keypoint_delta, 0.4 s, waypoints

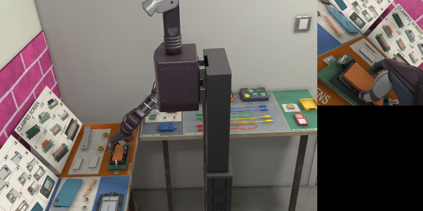R -282 1039 1324, 0 100 1, -100 0 6, 44, tips 13 9 105, 20 66 106, 5 66 105, -9 36 47, -18 35 43. Base. Camera 1072, -4 51 86, 100 8 0

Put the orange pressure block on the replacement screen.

R500499501516500497484500498t500493500i500509500m500509500r500499502l500499502 B501500500
